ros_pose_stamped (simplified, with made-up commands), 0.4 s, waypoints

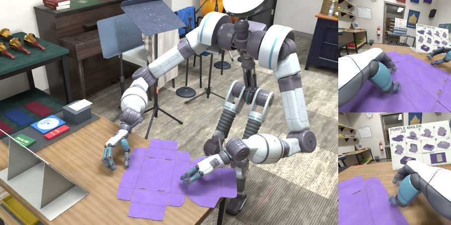R 892 -147 830, 35 57 -74, 93 -31 20, 47, tips 20 24 153, 30 91 155, 6 91 154. L 747 138 828, 26 -64 -72, -96 -15 -22, 41, tips 21 -29 153, 30 -90 155, 6 -90 154. Base. Camera 1692 750 1841, -68 -52 -52, -62 78 2
right_pose: {position: {x: 0.8923, y: -0.1466, z: 0.8303}, orientation: {x: -0.737, y: -0.573, z: -0.336, w: 0.127}}
right_gripper: {position: 0.0468}
right_thumb: {thumb_x: 0.0199, thumb_y: 0.0239, thumb_z: 0.1530}
right_index: {index_x: 0.0297, index_y: 0.0910, index_z: 0.1547}
right_middle: {middle_x: 0.0057, middle_y: 0.0913, middle_z: 0.1540}
left_pose: {position: {x: 0.7472, y: 0.1379, z: 0.8278}, orientation: {x: 0.678, y: -0.633, z: 0.339, w: 0.157}}
left_gripper: {position: 0.0409}
left_thumb: {thumb_x: 0.0214, thumb_y: -0.0292, thumb_z: 0.1526}
left_index: {index_x: 0.0297, index_y: -0.0905, index_z: 0.1547}
left_middle: {middle_x: 0.0060, middle_y: -0.0905, middle_z: 0.1544}
base: {forward: 0.0000, left: 0.0000, turn_left: 0.000}

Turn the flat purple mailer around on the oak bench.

right_pose: {position: {x: 0.9315, y: -0.1155, z: 0.8203}, orientation: {x: -0.737, y: -0.576, z: -0.333, w: 0.118}}
right_gripper: {position: 0.0421}
right_thumb: {thumb_x: 0.0148, thumb_y: 0.0284, thumb_z: 0.1529}
right_index: {index_x: 0.0296, index_y: 0.0909, index_z: 0.1543}
right_middle: {middle_x: 0.0059, middle_y: 0.0904, middle_z: 0.1545}
left_pose: {position: {x: 0.7002, y: 0.1006, z: 0.8178}, orientation: {x: 0.677, y: -0.637, z: 0.334, w: 0.156}}
left_gripper: {position: 0.0608}
left_thumb: {thumb_x: 0.0114, thumb_y: -0.0090, thumb_z: 0.1526}
left_index: {index_x: 0.0297, index_y: -0.0905, index_z: 0.1543}
left_middle: {middle_x: 0.0060, middle_y: -0.0895, middle_z: 0.1540}
base: {forward: 0.0000, left: 0.0004, turn_left: 0.000}
